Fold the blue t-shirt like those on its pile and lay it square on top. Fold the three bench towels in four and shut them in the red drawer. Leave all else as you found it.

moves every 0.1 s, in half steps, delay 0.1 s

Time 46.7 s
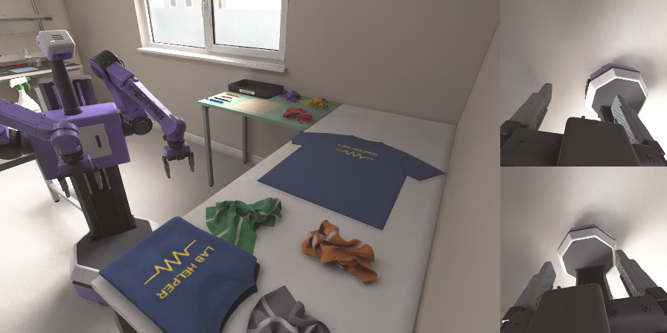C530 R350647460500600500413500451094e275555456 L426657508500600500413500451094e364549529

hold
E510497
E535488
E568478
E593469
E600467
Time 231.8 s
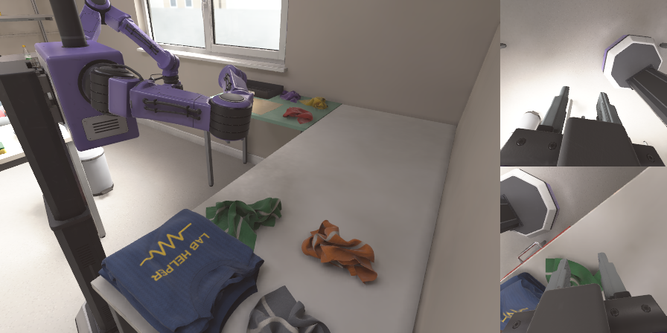C530 R485606489500600500586500551045e492553405 L410607566500600500484500401044e342502574

B500500544
B500500537
R501500499 B500500530
B500500522
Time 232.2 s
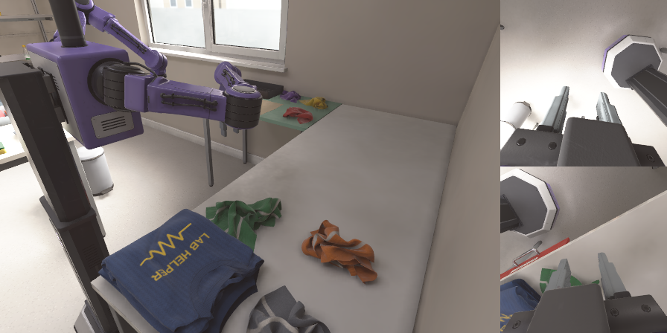C530 R481606502500600500580500560045e497552419 L397606570500600500495501400044e329502571

L501500499 B500500514
R500500497 L504500499500502500500 B500500506
B505500501
L501500499 B517500500
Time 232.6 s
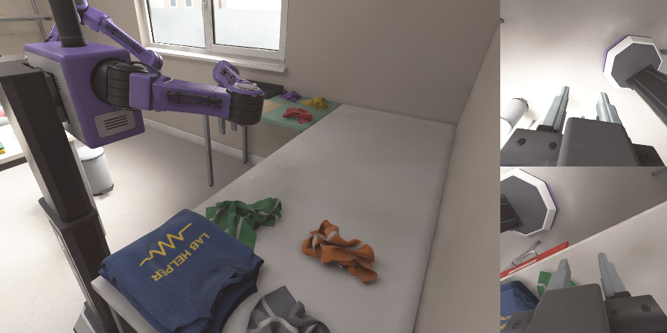C530 R480606505500600500578500562045e498552422 L395606570500600501497501400044e327502570

B531500500
R507504507 B544500500
B554500499
B561500499
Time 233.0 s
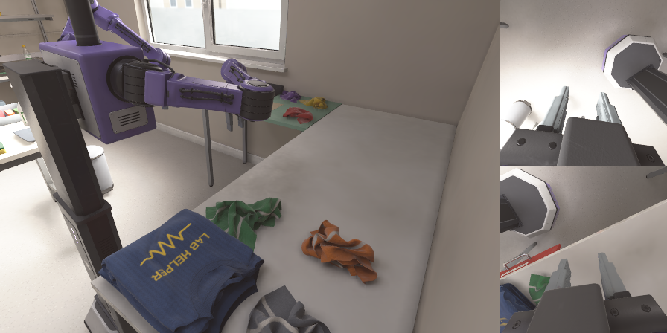C530 R491606517500600501578499562045e509552435 L406606583500600501497501400044e338502582

B564500499
B564500500
B559500500
B551500500
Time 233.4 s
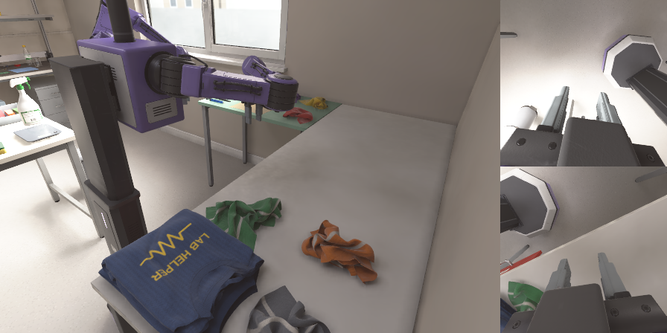C530 R509607536500600500578500562045e526552454 L424607602500600500497500400044e355502602

B541500500
B528500500
B513500500
B503500497
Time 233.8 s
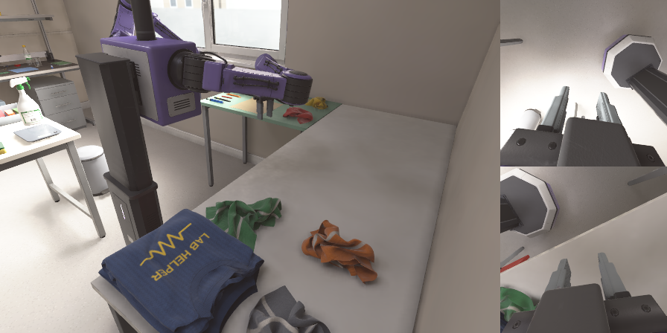C530 R518607546500600500578500562045e535552463 L433607612500600500497500400044e364502611

B499500492
B499500484
B500500476
L506502503 B501500468
